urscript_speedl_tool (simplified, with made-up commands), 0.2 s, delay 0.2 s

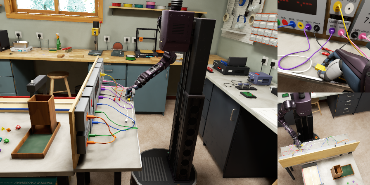R -36 601 1344, -7 85 -52, -99 0 12, 4, tips 14 28 103, 14 53 104, 5 37 57, -8 34 51, -18 33 46. Base. Camera 611, 2 38 93, 100 -6 0

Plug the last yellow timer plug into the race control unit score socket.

speedl(in_tool([0.032, 0.009, -0.059, -0.10, 0.01, 0.15]), a=5)
rq_move(255)
set_thumb([-0.001, -0.008, 0.001])
set_index([-0.001, -0.001, 0.004])
set_middle([0.005, 0.000, -0.007])
set_ring([0.000, 0.000, -0.006])
set_little([-0.002, 0.006, -0.011])
set_base([0.000, 0.000, 0.00])
